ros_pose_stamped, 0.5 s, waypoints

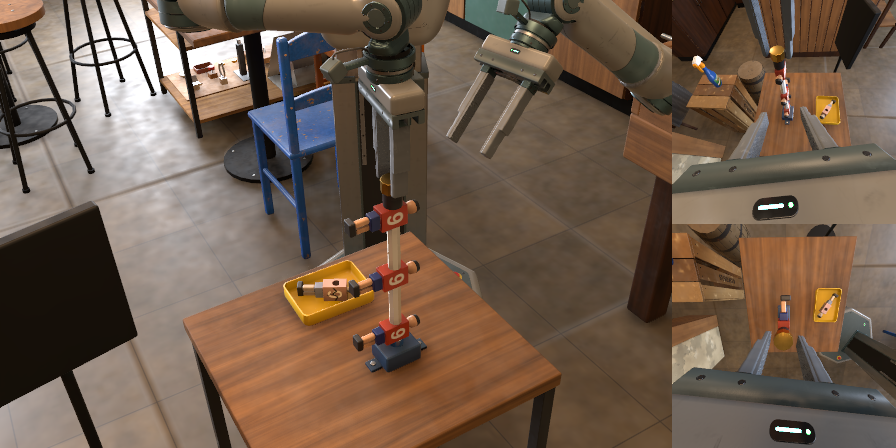R 676 -16 375, 0 0 -100, -95 -31 0, 48. L 570 118 367, 45 -56 -70, -78 -63 0, 60. Base. Camera 1607 -68 978, -81 -3 -59, 1 100 -6
right_pose: {position: {x: 0.6762, y: -0.0162, z: 0.3745}, orientation: {x: 0.811, y: -0.586, z: 0.002, w: 0.001}}
right_gripper: {position: 0.0479}
left_pose: {position: {x: 0.5704, y: 0.1179, z: 0.3668}, orientation: {x: 0.832, y: -0.396, z: 0.350, w: 0.168}}
left_gripper: {position: 0.0601}
base: {forward: 0.0000, left: 0.0000, turn_left: 0.000}

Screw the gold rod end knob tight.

right_pose: {position: {x: 0.6766, y: -0.0167, z: 0.3743}, orientation: {x: 1.000, y: -0.016, z: 0.002, w: 0.001}}
left_pose: {position: {x: 0.5703, y: 0.1176, z: 0.3669}, orientation: {x: 0.832, y: -0.397, z: 0.350, w: 0.167}}
base: {forward: 0.0000, left: -0.0002, turn_left: 0.000}
